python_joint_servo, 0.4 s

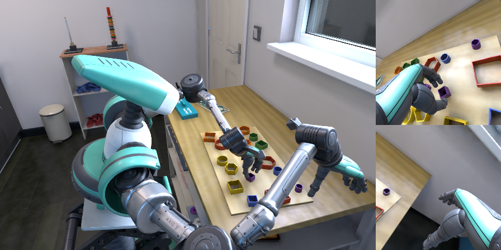R joints 119 70 -78 98 -100 80 -152, 591 -349 193, 0 0 -100, 100 -1 0, 96, tips 15 -12 123, 21 106 124, 4 106 125, -13 107 122, -28 104 102. L joints 123 4 -101 96 73 -96 117, 507 -78 51, 0 0 -100, -89 -45 0, 35, tips 15 -22 124, 24 -71 126, 6 -71 125, -10 -40 66, -22 -39 60. Torso joints 131. Base. Camera 115 -746 696, 20 84 -50, 97 -25 -5
right.servo_j([2.069, 1.230, -1.355, 1.710, -1.742, 1.400, -2.655])
right.gripper.move(0.096)
right.move_thumb(0.015, -0.012, 0.123)
right.move_index(0.021, 0.106, 0.124)
right.move_middle(0.004, 0.106, 0.125)
right.move_ring(-0.013, 0.107, 0.122)
right.move_little(-0.028, 0.104, 0.102)
left.servo_j([2.145, 0.068, -1.766, 1.678, 1.267, -1.668, 2.050])
left.gripper.move(0.035)
left.move_thumb(0.015, -0.022, 0.124)
left.move_index(0.024, -0.071, 0.126)
left.move_middle(0.006, -0.071, 0.125)
left.move_ring(-0.010, -0.040, 0.066)
left.move_little(-0.022, -0.039, 0.060)
torso.move(0.131)
base.move(0.000, 0.000, 0.000)

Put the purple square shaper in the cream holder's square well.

left.servo_j([2.114, 0.071, -1.790, 1.686, 1.234, -1.646, 2.078])
left.gripper.move(0.028)
left.move_thumb(0.015, -0.026, 0.124)
left.move_index(0.024, -0.066, 0.126)
left.move_middle(0.006, -0.067, 0.125)
left.move_ring(-0.010, -0.041, 0.067)
left.move_little(-0.021, -0.038, 0.060)
